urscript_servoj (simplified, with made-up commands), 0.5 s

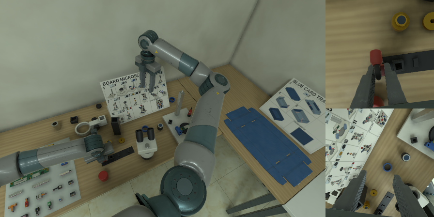R joints 89 68 -73 93 -87 106 -72, 568 -511 309, -1 4 -100, -99 -13 1, 55. L joints 78 -3 -104 99 65 -80 94, 482 -150 41, 17 -4 -98, -22 -98 0, 19. Torso joints 752. Base. Camera 57 -121 909, 44 -46 -77, -65 -75 8
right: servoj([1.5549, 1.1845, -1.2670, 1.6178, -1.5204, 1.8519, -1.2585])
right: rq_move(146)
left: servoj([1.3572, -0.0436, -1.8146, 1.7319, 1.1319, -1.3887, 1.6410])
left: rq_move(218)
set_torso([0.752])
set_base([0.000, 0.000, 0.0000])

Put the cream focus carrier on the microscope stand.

right: servoj([1.5381, 0.8856, -1.3367, 1.5446, -1.6043, 1.7754, -0.8915])
left: servoj([1.3565, -0.0446, -1.8153, 1.7316, 1.1310, -1.3888, 1.6419])
left: rq_move(255)
set_base([0.000, 0.000, 0.0004])
